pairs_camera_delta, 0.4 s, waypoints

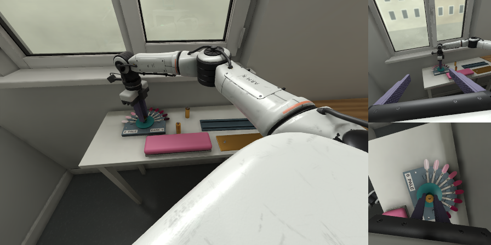R -201 -26 610, 0 71 71, 31 -67 67, 24. L -347 95 46, 5 -44 90, 100 2 -4, 128. Base. Head -40 45. Camera 467, 0 -71 -71

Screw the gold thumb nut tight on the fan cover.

R: position x=+0 y=+1 z=-1 rotation rx=+0.0 ry=+18.5 rz=+18.5 grip=+11 | L: position x=+0 y=+0 z=+0 | base forward=+0 left=+0 turn_left=+0.0 | head pan=+0.1 tilt=+0.0
